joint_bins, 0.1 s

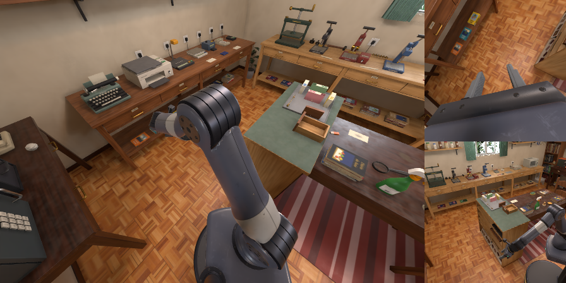R joints -46 44 78 -39 36 69, 537 377 1037, 58 7 -81, 9 -100 -2, 52. Torso joints 578. Base. Head 1 51. Camera 15 156 1598, 62 1 -78, 2 -100 0

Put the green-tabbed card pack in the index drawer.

128 128 128 128 128 128 122 128 145 146 125 128 128
